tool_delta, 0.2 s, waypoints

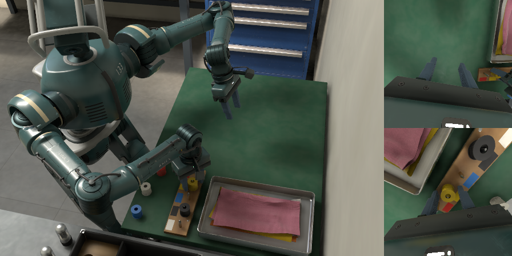R -55 1041 805, 0 100 0, -85 0 -53, 46. L 85 923 1010, 23 96 -13, -48 -1 -88, 54. Base. Camera 1076, -4 70 71, 100 6 0

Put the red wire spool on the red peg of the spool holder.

R500500486500500500500 L500500500 B500500500
